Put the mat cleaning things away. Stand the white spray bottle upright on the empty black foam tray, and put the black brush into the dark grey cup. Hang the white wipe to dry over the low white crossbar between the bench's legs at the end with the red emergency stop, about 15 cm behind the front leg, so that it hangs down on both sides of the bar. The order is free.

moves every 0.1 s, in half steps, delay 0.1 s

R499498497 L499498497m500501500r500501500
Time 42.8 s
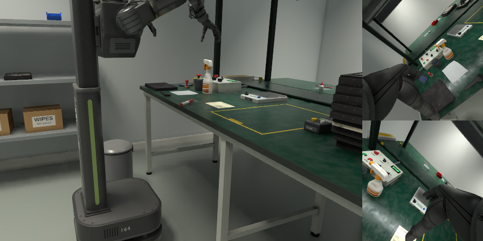C516 R539502675500600500592500539081t513490603i518589604m503590605r489590602l476588586e510448590 L444494745500600500408500461080t513510603i518411604m503410605r489410602l476412586e353452711

R498500480 L507512492t500494501i500506501m500506500r500506500l500504502
R499504455500502500500 L519532483502500501500t500489501i500511501m500512500r500512500l500509504
R499508417500504500500 L536562470t500488501i500512501m500512500r500512500
R501514382500506500500 L551590457504500501500t500488500i500511500m500512500r500512500l500505502
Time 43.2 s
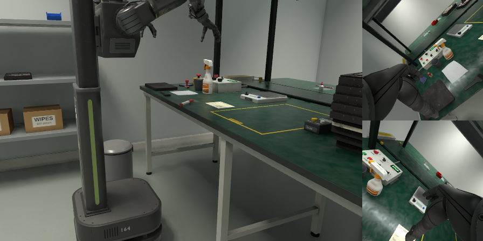C516 R538502672500600500592500539081t513490603i518589604m503590605r489590602l476588586e510447588 L446497745500600500408500461070t513502605i518420606m503419605r489419602l476418589e353452711

R503516359500506500500 L563608448504500501500t500494500i500502500m500501500r500505500l501505502
R501518346500506500500 L567618443506500502500t501479499i500510500m500505500r500505500l501506502
R501518341500506500500 L567624441t500497500i500503500
R499518341499506502500e494504356 L565626440506500500500t500488499i500506500m500505500l500503501
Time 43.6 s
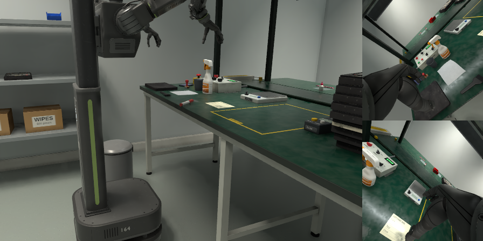C516 R539505652501600500593499536081t513490603i518589604m503590605r489590602l476588586e513446571 L455513737498600502408499460046t513487605i518429606m503426605r490427602l477425591e360451717

R499518341499508502500e483510354 L562628437506500500500t499507500i500499500m500502500
R497518340 L559628436508500501500
R495520339497508501500 L554626432510500501500
R493518339497508501500 L548626430512500502500t500503500
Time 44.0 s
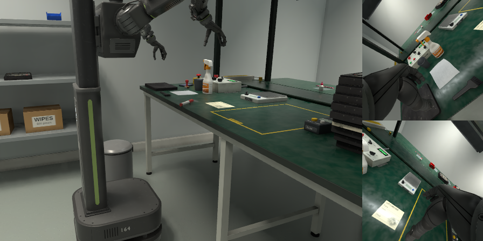C516 R539508628501600501594499533081t513490603i518589604m503590605r489590602l476588586e511447548 L465533729497600505408499461048t512490605i518430606m503429605r490429602l477427592e372465730

R491518340497508501500 L543628426514500503500
R489518339499508502500 L537630424514500503500
R484516340500508500500e422582354 L534630423513500505500
R479516342500508500500 L532628422515500505500
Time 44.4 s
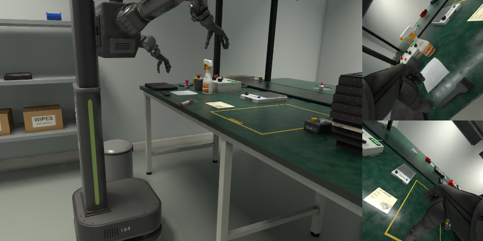C516 R538510604500600501596500529081t513490603i518589604m503590605r489590602l476588586e504455525 L471553718495599511408500461049t512492605i518430606m503429605r490429602l477427592e383493736

R473514342 L527616429513500505500e561644460
R467516346499506502500 L521598440511500504500e550612460
R464516354499506502500e384646408 L515568457e529564476
R463514364497508501500e380622430 Le521540482
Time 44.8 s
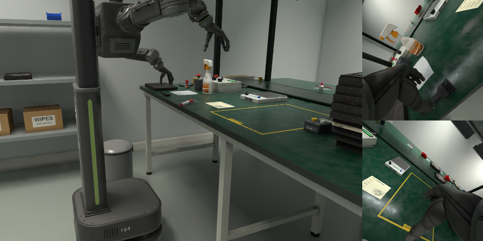C516 R535513580501600501597499526081t513490603i518589604m503590605r489590602l476588586e489472503 L476571708492598518408500460049t512492605i518430606m503429605r490429602l477427592e392516731

R464512368496508501500e375592445
R459508365496510501500e358568452 L499506497502500501500
R452506358e340550461
R446506352497510501500e328530471
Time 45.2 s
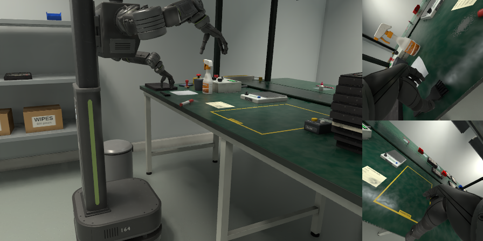C516 R529514560500600501598499522081t513490603i518589604m503590605r489590602l476588586e470490493 L476574706492598519408500460049t512492605i518430606m503429605r490429602l477427592e395521729

R443508349497510501500e319506483
R443508349497510501500e323480497
R444506353497508501500e332462509
R450504372498508499500e358452518
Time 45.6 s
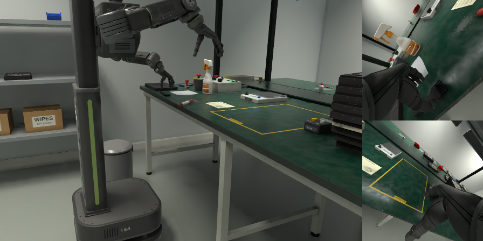C516 R521516538500600501598500518081t513490603i518589604m503590605r489590602l476588586e443493490 L476574706492598519408500460049t512492605i518430606m503429605r490429602l477427592e395522729

R459502399e392466519
R474500436498504499500e436478513
R487500466e472496507 L500500500
Re489496502
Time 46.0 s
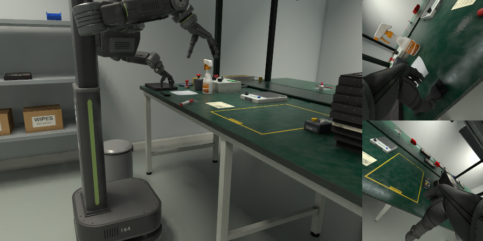C516 R515517523500600501599500515081t513490603i518589604m503590605r489590602l476588586e424488492 L476574706492598519408500460049t512492605i518430606m503429605r490429602l477427592e395521729

hold
hold
hold
L498514499
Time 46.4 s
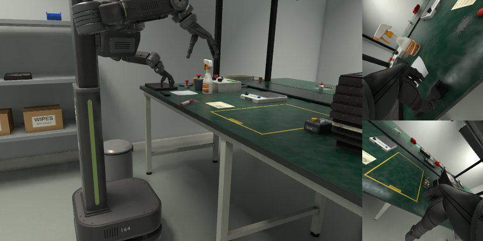C516 R515517522500600500599500515081t513490603i518589604m503590605r489590602l476588586e423487493 L476574706492598519408500460049t512492605i518430606m503429605r490429602l477427592e395521729

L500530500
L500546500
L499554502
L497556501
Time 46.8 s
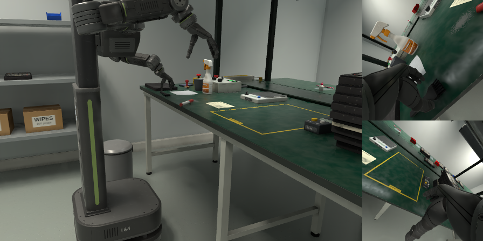C516 R515517522500600500599500515081t513490603i518589604m503590605r489590602l476588586e423487493 L476579706492598519408500460049t512492605i518430606m503429605r490429602l477427592e395522728

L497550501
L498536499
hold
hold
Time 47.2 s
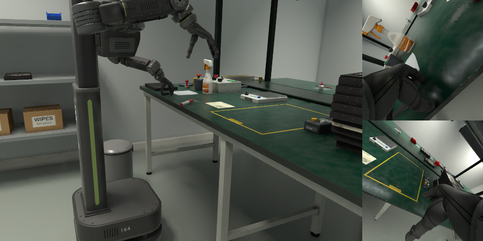C516 R515517522500600500599500515081t513490603i518589604m503590605r489590602l476588586e423487493 L477585706492598520408500460049t512492605i517430605m503429605r490429602l477427592e394525726

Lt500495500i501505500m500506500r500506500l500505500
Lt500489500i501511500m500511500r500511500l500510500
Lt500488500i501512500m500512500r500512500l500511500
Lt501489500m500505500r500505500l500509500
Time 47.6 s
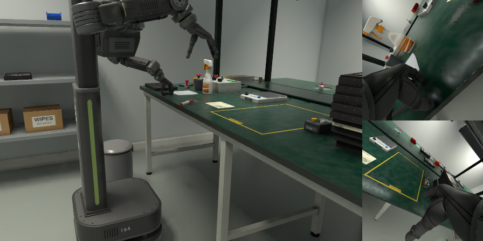C516 R515517521500600501599500515081t513490603i518589604m503590605r489590602l476588586e423487493 L477585706493598520408501460040t512486605i517431606m503437605r490436602l477435592e394526726

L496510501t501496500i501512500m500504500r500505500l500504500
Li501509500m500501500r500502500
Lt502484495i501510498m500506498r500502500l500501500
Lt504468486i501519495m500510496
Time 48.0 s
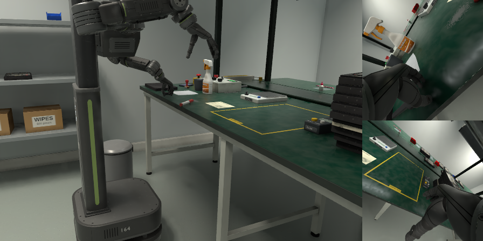C516 R515517521500600501599500515081t513490603i518589604m503590605r489590602l476588586e423487493 L477585706493598520408502460030t512480605i517433606m503442605r490442602l477440592e394526726

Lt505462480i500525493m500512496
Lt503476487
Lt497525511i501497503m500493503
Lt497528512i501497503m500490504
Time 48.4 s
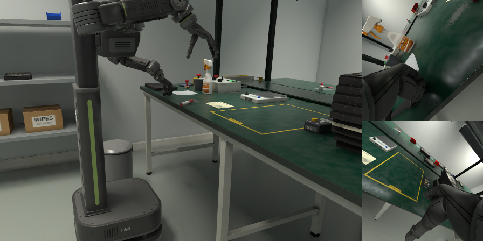C516 R515517521500600501599500515081t513490603i518589604m503590605r489590602l476588586e423487493 L477586706493598520408501460000t515450593i517446603m503454601r490442602l477441592e394526726

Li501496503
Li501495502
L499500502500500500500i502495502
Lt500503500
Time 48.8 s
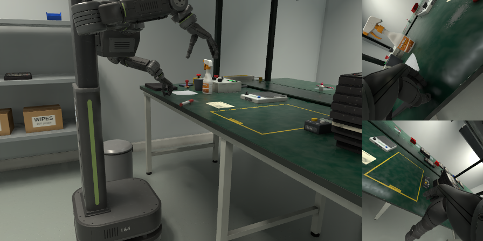C516 R514517521500600501599500515081t513490603i518589604m503590605r489590602l476588586e423487493 L477585706493598520408501460019t512476604i517446605m503444605r490442602l477441592e394526726

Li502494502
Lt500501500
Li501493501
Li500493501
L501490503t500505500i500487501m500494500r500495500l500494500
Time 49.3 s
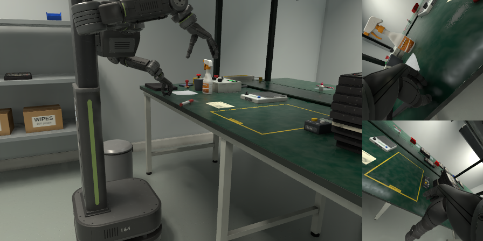C516 R514517522500600500599500515081t513490603i518589604m503590605r489590602l476588586e423487493 L476585706493598520408501460022t512479605i518445606m503444605r490442602l477441592e394526726

L498474506t500511500i500480500m500488500r500489500l500489500
L497460516500502500500t500513500i500478498m500487500r500488500l500488500
L493456527500506500500i499493499r500491500
L490466541499510502500i499503500l500496499
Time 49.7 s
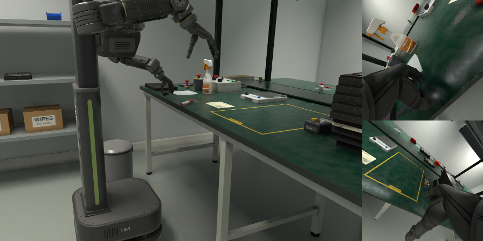C516 R515517522500600500599500515081t513490603i518589604m503590605r489590602l476588586e423487493 L476582707493598520408501461049t512489605i518423605m503432605r490432602l477430592e394524727

L490480554499514502500
L489492562497516501500i500504500
L488502564497516501500
L489514555500514500500
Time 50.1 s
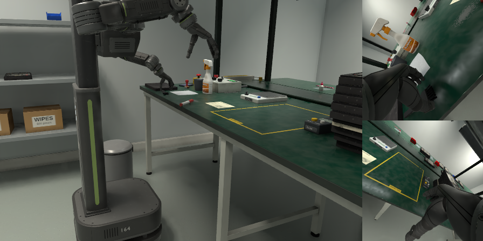C516 R515517522500600500599500515081t513490603i518589604m503590605r489590602l476588586e423487493 L475579715493598520405500468050t512492605i517429606m503430605r490429602l477427591e391516731

L491528539500510500500
L493540525500508500500
L496546511
L499538504500502500500
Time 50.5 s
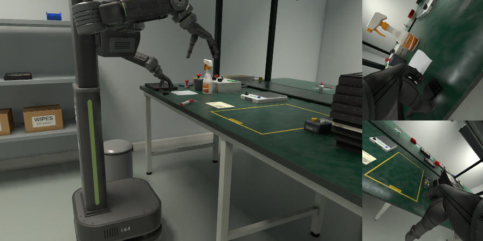C516 R515517522500600500599500515081t513490603i518589604m503590605r489590602l476588586e423487493 L474583721494598520404500473050t512492605i518429605m503430605r489429602l477427591e388512732

hold
hold
L497510501t500496500i500504500m500504500r500504500l500505500
Lt500491500i501510500m500510500r500509500l500511500
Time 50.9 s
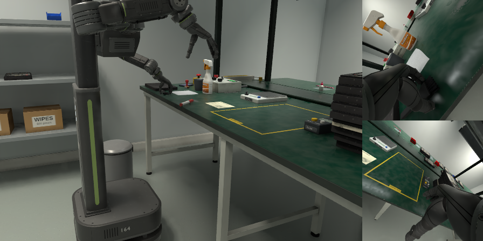C516 R514517521500600501599500515081t513490603i518589604m503590605r489590602l476588586e423487493 L474585721495598520404501474050t512492605i517430605m503430605r489429602l477427591e388514731

Lt500488500i501512500m500512500r500512500l500513500
Lt501489500i501512500m500505500r500508500l500506500
Lt501496500i501512500m500505500r500506500l500504500
Lt501493498i500505499m500504498r500501500l501500500
